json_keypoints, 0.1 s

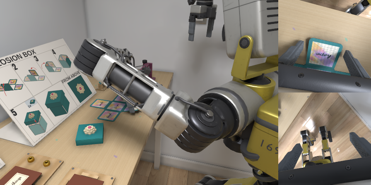R 358 -187 292, 0 0 -100, 0 -100 0, 110. L 441 96 27, -21 -15 -97, -57 82 0, 92. Base. Camera -167 557 462, 70 -55 -45, -62 -78 0
{"right": {"points": [358.2, -187.1, 411.7, 358.2, -122.1, 291.8, 358.2, -252.1, 291.7]}, "left": {"points": [466.6, 114.1, 143.4, 409.1, 142.2, 27.3, 473.5, 50.0, 27.6]}, "base": [0.0, 0.0, 0.000]}

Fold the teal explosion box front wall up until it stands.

{"right": {"points": [358.1, -187.2, 411.8, 358.2, -122.1, 291.8, 358.2, -252.1, 291.7]}, "left": {"points": [467.9, 115.8, 154.7, 416.1, 136.8, 38.2, 471.5, 59.0, 38.7]}, "base": [-0.2, 0.0, 0.000]}
